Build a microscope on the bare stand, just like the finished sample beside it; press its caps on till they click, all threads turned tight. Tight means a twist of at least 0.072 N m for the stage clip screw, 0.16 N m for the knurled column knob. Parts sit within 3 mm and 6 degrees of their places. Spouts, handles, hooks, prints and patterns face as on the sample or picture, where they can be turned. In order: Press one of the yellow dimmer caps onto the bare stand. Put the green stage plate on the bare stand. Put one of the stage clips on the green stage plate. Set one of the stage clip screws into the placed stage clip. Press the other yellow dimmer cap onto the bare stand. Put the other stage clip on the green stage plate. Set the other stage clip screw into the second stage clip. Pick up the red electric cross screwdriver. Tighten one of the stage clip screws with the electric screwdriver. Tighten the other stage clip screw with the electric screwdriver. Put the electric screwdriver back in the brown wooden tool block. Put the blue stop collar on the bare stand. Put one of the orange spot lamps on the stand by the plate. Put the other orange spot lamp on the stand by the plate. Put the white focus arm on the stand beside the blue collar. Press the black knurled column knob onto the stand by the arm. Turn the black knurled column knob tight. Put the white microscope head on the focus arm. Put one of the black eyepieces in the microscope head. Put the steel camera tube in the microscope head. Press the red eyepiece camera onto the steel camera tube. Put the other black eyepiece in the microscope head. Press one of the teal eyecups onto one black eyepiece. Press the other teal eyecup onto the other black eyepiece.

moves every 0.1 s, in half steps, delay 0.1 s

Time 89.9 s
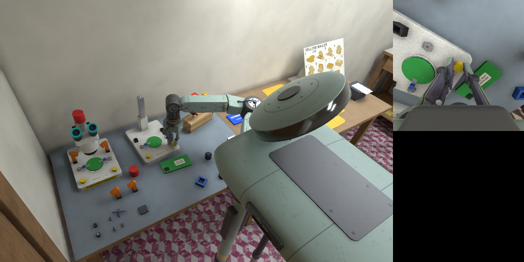C543 R485743486500600501590500456020e575684487

R500512498
R500512500
R500512500
R500512500
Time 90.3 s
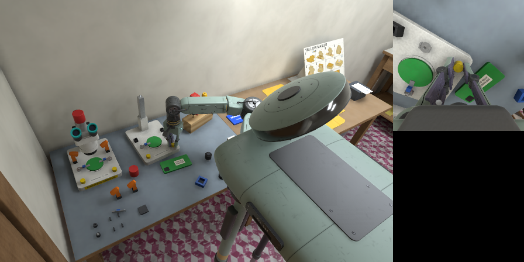C543 R485745486500600501590500456020e575685487

R500512500
R500518500
R500522500
R500526500
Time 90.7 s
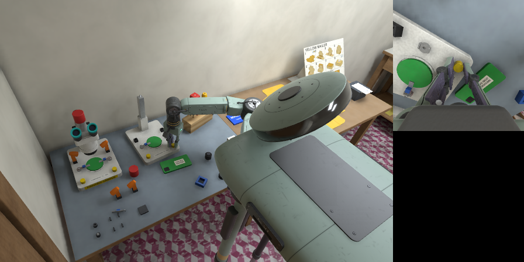C543 R485746486500600501590500456020e575686487

R498502502
R498500500
hold
hold
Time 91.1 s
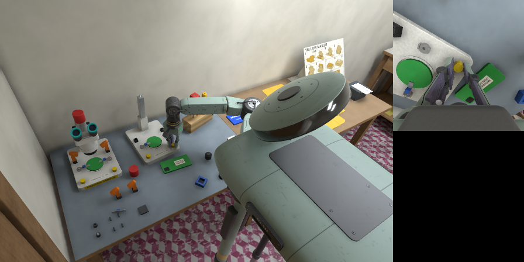C543 R485746486501600501590500456020e575686487

hold
hold
R500500500500500500514
hold
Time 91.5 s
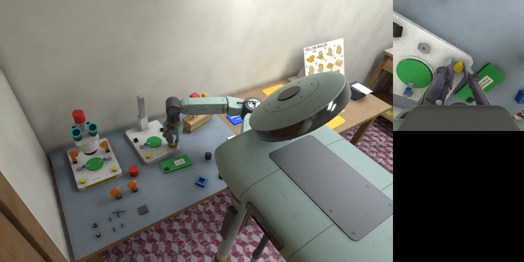C543 R485746486500600501590500456020e575686487

R500500500498500500500
hold
hold
hold
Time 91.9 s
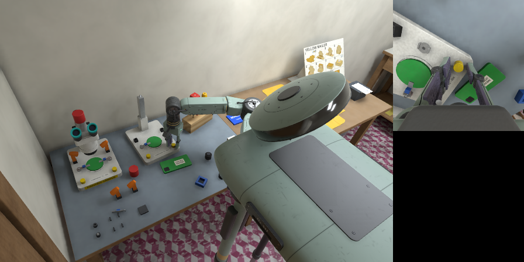C543 R485746486501600500590500456034e575686487

R498480500
R496458496500502500492
R485440475500510500500
R474436453500518500500
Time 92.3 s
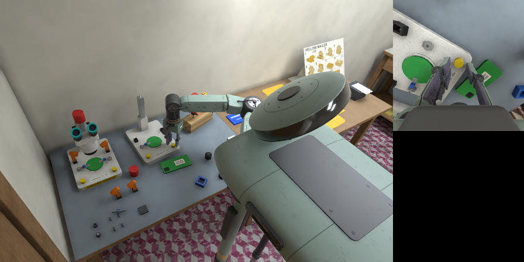C543 R484739484500600500589500454029e574682486

R463446428500522500500
R456460410500526500500
R452474400500526500500
R453482398500526500500
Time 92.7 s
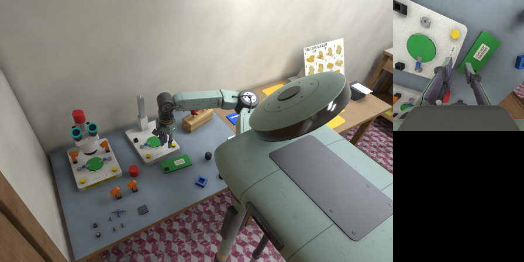C543 R475729467500600501579500439026e563674486

R455488398498528500500
R455490398498528500500
R455492396498528500500e419476486
R455494398500528502500e412502490
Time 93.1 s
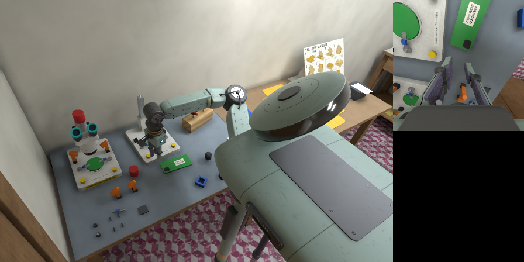C543 R467727448501600501568500426026e551669484

R453496396500528502500e407506486
R452500400498526500500e409494476
R450500400498526500500e403502472
R450502400500528502500e399516467
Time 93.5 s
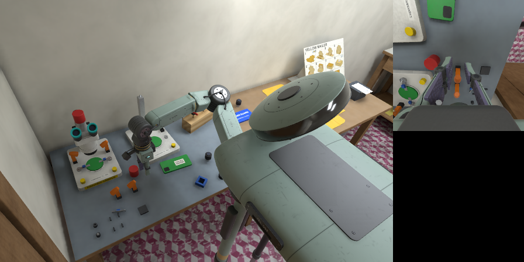C543 R457727427501600500552500414026e532667481

R446506401500528502500e402510460
R440512403500528502500
R434520409498526500500
R432530419498526500500
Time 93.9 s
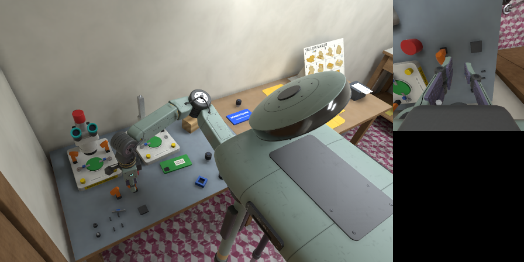C543 R446728406501600501534500406026e512668472

R437548441500524502500
R446564464500520502500
R465562484500512502500
R482548497
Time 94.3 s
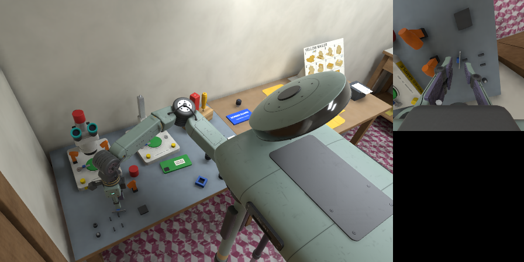C543 R434739395501600500519500402026e496671460

R496526502
R500510502
hold
hold
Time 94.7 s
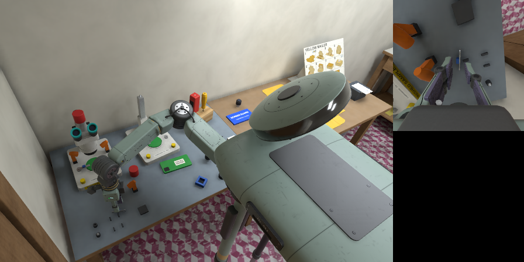C543 R432744394500600500518500402026e494674460

R500510502500502500497
R500522502
R502528502
R502528502
R500524502500502502500
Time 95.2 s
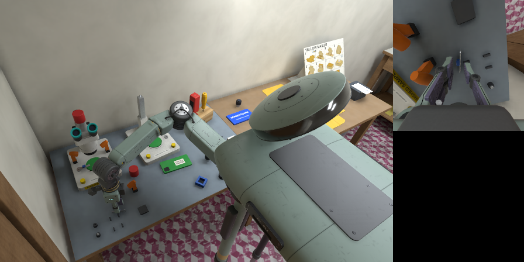C543 R433748395501600500517500401023e494676460

R500520500
R500510500
R500504500
hold
